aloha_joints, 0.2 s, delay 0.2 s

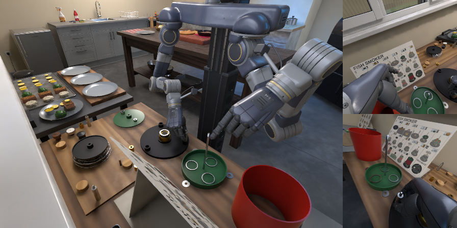R joints 44 14 -105 112 8 -64 44, 289 121 49, -19 36 -92, 87 50 2, 2, tips 16 35 124, 16 61 125, 7 45 63, -10 43 56, -22 42 51. L joints 74 50 -27 109 78 -115 7, 371 352 282, -5 -37 -93, -99 13 0, 72, tips 15 12 123, 15 -106 124, 6 -44 75, -10 -40 66, -21 -39 60. Torso joints 590. Base. Camera 741 526 582, -56 -61 -56, -74 67 0
[1.296, 0.875, -0.463, 1.904, 1.363, -2.010, 0.125, 0.75, 0.015, 0.012, 0.123, 0.015, -0.106, 0.124, 0.006, -0.044, 0.075, -0.010, -0.040, 0.066, -0.021, -0.039, 0.060, 0.768, 0.250, -1.826, 1.955, 0.145, -1.119, 0.766, 0.02, 0.016, 0.035, 0.124, 0.016, 0.061, 0.125, 0.007, 0.045, 0.063, -0.010, 0.043, 0.056, -0.022, 0.042, 0.051, 0.590, 0.000, 0.000, 0.000]

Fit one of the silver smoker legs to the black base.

[1.296, 0.875, -0.463, 1.903, 1.362, -2.010, 0.125, 0.75, 0.015, 0.012, 0.123, 0.015, -0.106, 0.124, 0.006, -0.043, 0.075, -0.010, -0.040, 0.066, -0.022, -0.039, 0.060, 0.787, 0.262, -1.857, 1.942, 0.144, -1.096, 0.780, 0.00, 0.017, 0.044, 0.121, 0.018, 0.052, 0.122, 0.007, 0.045, 0.063, -0.010, 0.043, 0.056, -0.021, 0.041, 0.052, 0.590, 0.000, 0.000, 0.000]
